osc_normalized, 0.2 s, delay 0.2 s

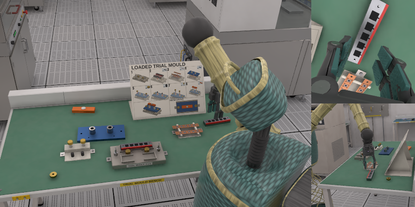R 539 -584 79, 1 1 -100, -92 39 0, 52. Base. Camera -223 731 1122, 56 -61 -56, -73 -69 3

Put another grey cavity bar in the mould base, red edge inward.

[-0.004, -0.013, -0.028, -0.007, 0.013, -0.027, 0.07, 0.000, 0.000, 0.000]
